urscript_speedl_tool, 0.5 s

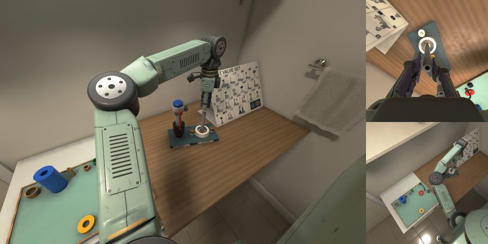R 101 355 534, 0 100 1, -22 1 -98, 27. Base. Camera 1342, 0 64 76, 100 0 0

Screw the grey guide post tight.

speedl(in_tool([0.001, -0.001, 0.000, 0.00, 0.00, -0.86]), a=5)
rq_move(198)
set_base([0.000, 0.000, 0.000])
